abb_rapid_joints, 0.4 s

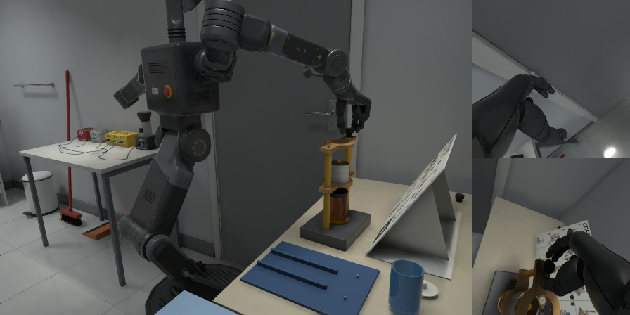R joints 66 131 -85 115 106 -35 -12, 198 -590 307, -1 0 -100, 99 -17 -1, 35, tips 14 22 124, 23 72 126, 7 72 125, -10 40 66, -21 39 59. L joints -20 63 44 132 66 -89 26, 323 426 345, 0 0 -100, -100 -10 0, 70, tips 15 -4 124, 24 -89 126, 6 -90 126, -10 -40 66, -22 -39 59. Torso joints 380. Base. Camera -683 -1126 503, 61 75 -27, 76 -64 -5
T_ROB_R: MoveAbsJ [66.1,131.3,-85.0,114.7,106.5,-35.4,-12.1], vmax, fine, tool0;
T_ROB_R: g_MoveTo 35.4;
T_ROB_R: Set_thumb [14.4,21.5,124.4];
T_ROB_R: Set_index [23.5,71.9,125.8];
T_ROB_R: Set_middle [6.7,71.8,125.0];
T_ROB_R: Set_ring [-9.7,40.0,66.1];
T_ROB_R: Set_little [-21.2,38.6,59.4];
T_ROB_L: MoveAbsJ [-19.9,63.2,44.1,131.5,65.8,-89.2,25.7], vmax, fine, tool0;
T_ROB_L: g_MoveTo 70.2;
T_ROB_L: Set_thumb [14.9,-4.1,124.4];
T_ROB_L: Set_index [23.8,-88.9,125.9];
T_ROB_L: Set_middle [6.2,-89.7,125.7];
T_ROB_L: Set_ring [-10.2,-40.0,66.0];
T_ROB_L: Set_little [-21.5,-39.1,59.4];
Set_torso [380.0];
Set_base [0.0,0.0,0.0];

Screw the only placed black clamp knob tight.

T_ROB_R: MoveAbsJ [80.4,124.4,-88.5,101.2,124.0,-58.9,-55.8], vmax, fine, tool0;
T_ROB_R: Set_thumb [14.6,20.8,124.4];
T_ROB_R: Set_index [23.5,72.0,125.9];
T_ROB_R: Set_middle [6.8,71.9,125.0];
T_ROB_R: Set_ring [-9.8,40.0,66.2];
T_ROB_R: Set_little [-20.6,38.6,58.9];
T_ROB_L: MoveAbsJ [-19.9,63.3,43.9,131.5,65.8,-89.1,25.7], vmax, fine, tool0;
T_ROB_L: g_MoveTo 70.5;
T_ROB_L: Set_thumb [14.9,-4.2,124.4];
T_ROB_L: Set_index [23.8,-89.1,125.9];
T_ROB_L: Set_middle [6.1,-89.9,125.7];
T_ROB_L: Set_ring [-10.2,-40.0,65.4];
T_ROB_L: Set_little [-21.3,-39.1,59.5];
Set_base [0.1,0.0,0.0];
